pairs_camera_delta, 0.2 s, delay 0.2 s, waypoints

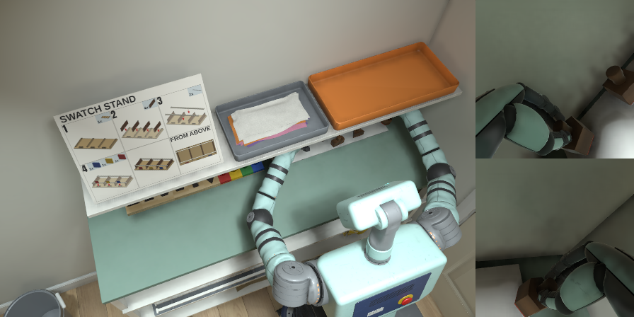R 649 -188 1714, -14 49 86, 50 -71 49, 11, tips 13 27 104, 18 52 105, 3 50 105. L 173 -54 1650, 1 42 91, 26 88 -41, 11, tips 13 -28 104, 18 -52 105, 4 -52 105. Base. Camera 1449, -4 -53 -85

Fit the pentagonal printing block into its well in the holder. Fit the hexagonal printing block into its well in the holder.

R: position x=-6 y=+10 z=-13 rotation rx=+2.0 ry=+2.2 rz=-4.3 grip=-11 thumb thumb_x=+1 thumb_y=+9 thumb_z=-3 index index_x=+0 index_y=-7 index_z=-2 middle middle_x=+0 middle_y=-5 middle_z=-2 | L: position x=+4 y=+7 z=-10 rotation rx=+0.1 ry=-0.7 rz=-0.4 grip=-11 thumb thumb_x=+1 thumb_y=-14 thumb_z=-5 index index_x=-1 index_y=+9 index_z=-3 middle middle_x=+0 middle_y=+5 middle_z=-2 | base forward=+0 left=-1 turn_left=+0.0
